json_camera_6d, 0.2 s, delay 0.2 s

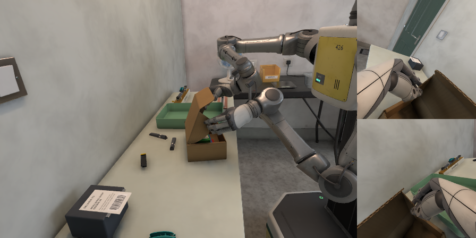R 112 -66 989, -70 71 -11, -45 -31 84, 2, tips 17 41 135, 25 61 135, 7 58 136, -11 55 130. L 115 14 793, -82 27 51, 40 -37 84, 1, tips 17 -41 134, 25 -60 137, 7 -58 135, -11 -58 130. Base. Camera 1257, -9 -92 -38
{"right": {"position": [0.112, -0.066, 0.989], "rotation": [-0.561, -0.632, -0.535, -0.448, -0.312, 0.838], "gripper": 0.002, "thumb": [0.017, 0.041, 0.135], "index": [0.025, 0.061, 0.135], "middle": [0.007, 0.058, 0.136], "ring": [-0.011, 0.055, 0.130]}, "left": {"position": [0.115, 0.014, 0.793], "rotation": [-0.417, -0.887, -0.198, 0.398, -0.374, 0.838], "gripper": 0.001, "thumb": [0.017, -0.041, 0.134], "index": [0.025, -0.060, 0.137], "middle": [0.007, -0.058, 0.135], "ring": [-0.011, -0.058, 0.130]}, "base": [0.000, 0.000, 0.000]}

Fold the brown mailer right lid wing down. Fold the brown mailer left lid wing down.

{"right": {"position": [0.136, -0.034, 0.999], "rotation": [-0.578, -0.615, -0.535, -0.456, -0.300, 0.838], "gripper": 0.000, "thumb": [0.016, 0.053, 0.130], "index": [0.024, 0.055, 0.133], "middle": [0.006, 0.050, 0.132], "ring": [-0.011, 0.055, 0.130]}, "left": {"position": [0.138, 0.044, 0.808], "rotation": [-0.335, -0.910, -0.246, 0.416, -0.377, 0.828], "gripper": 0.000, "thumb": [0.018, -0.053, 0.130], "index": [0.023, -0.048, 0.133], "middle": [0.007, -0.056, 0.134], "ring": [-0.011, -0.058, 0.130]}, "base": [0.000, 0.000, 0.000]}
